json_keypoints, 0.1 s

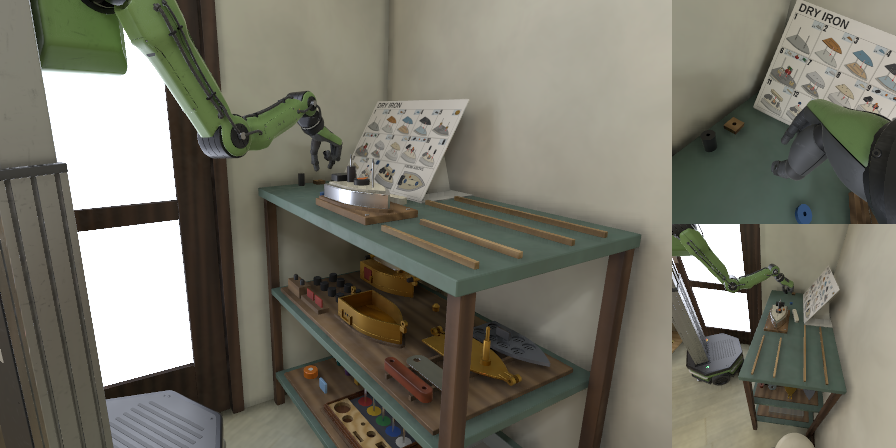R 656 -181 878, 16 23 -96, 91 -41 5, 18, tips 15 24 124, 15 70 125, 6 43 74, -10 40 66. Base. Camera -454 -902 1050, 82 50 -26, 52 -85 -1
{"arm": {"points": [636.7, -208.4, 992.8, 638.4, -172.8, 876.7, 673.0, -188.3, 878.6], "thumb": [14.8, 23.7, 124.3], "index": [15.3, 70.0, 125.4], "middle": [6.2, 43.3, 74.3], "ring": [-10.1, 40.2, 66.1]}, "base": [0.0, 0.0, 0.000]}

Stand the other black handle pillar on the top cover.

{"arm": {"points": [637.4, -207.0, 992.8, 639.1, -171.7, 876.5, 673.8, -187.3, 878.5], "thumb": [14.9, 23.6, 124.3], "index": [15.2, 70.1, 125.4], "middle": [6.1, 43.4, 73.7], "ring": [-10.2, 40.9, 65.3]}, "base": [0.0, 0.0, 0.094]}
